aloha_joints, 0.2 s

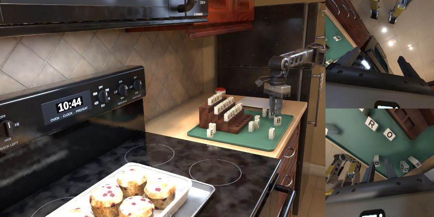R joints 75 108 -75 132 -86 88 20, 250 -409 71, 0 -1 -100, 10 -100 1, 29. L joints 127 14 -83 103 -51 96 -86, 280 -12 276, 0 0 -100, 0 100 0, 110. Torso joints 425. Camera 1006 612 470, -22 -93 -29, -97 25 -6
[2.216, 0.242, -1.448, 1.804, -0.893, 1.669, -1.503, 1.00, 1.310, 1.879, -1.302, 2.309, -1.505, 1.537, 0.341, 0.26, 0.425]

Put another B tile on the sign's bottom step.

[2.217, 0.242, -1.448, 1.805, -0.893, 1.669, -1.502, 1.00, 1.301, 1.899, -1.319, 2.353, -1.516, 1.503, 0.408, 0.26, 0.426]
